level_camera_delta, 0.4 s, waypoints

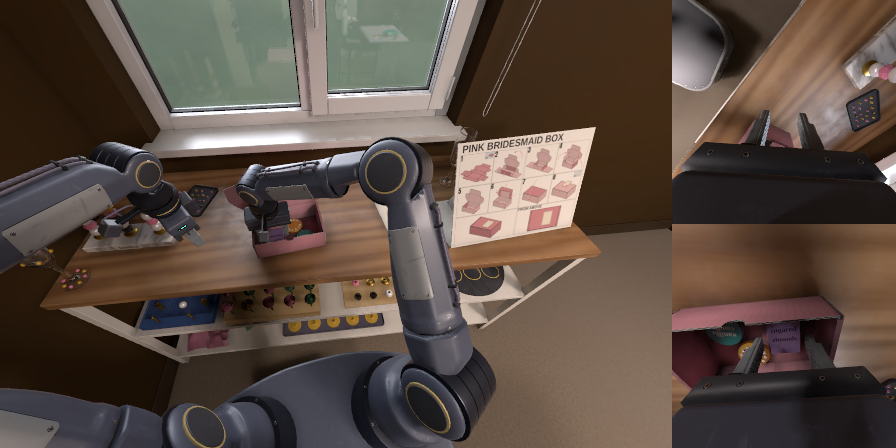R -182 582 449, -4 98 17, -97 0 -24, 59. L -334 462 352, -4 98 17, -70 -15 70, 40. Base. Head -14 50. Camera 623, 0 77 64, 100 0 0

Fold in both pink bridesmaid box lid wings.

R529421498501492498495 L500500500 B500500500
